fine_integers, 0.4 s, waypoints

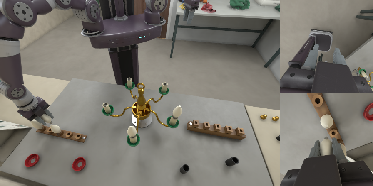R 391 -521 103, 0 0 -100, 68 -74 0, 33. L 73 410 330, 0 0 -100, 100 -5 0, 42. Base. Camera 846 -160 670, -62 18 -76, 31 95 -3
39126,-52137,10286,29238,11421,17,3267,7328,41017,33020,-22784,-21602,63,4223,0,0,0

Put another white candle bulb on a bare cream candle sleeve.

33620,-43236,15047,23593,20845,94,4,7282,41092,33001,-22804,-21617,64,4223,0,9,-2
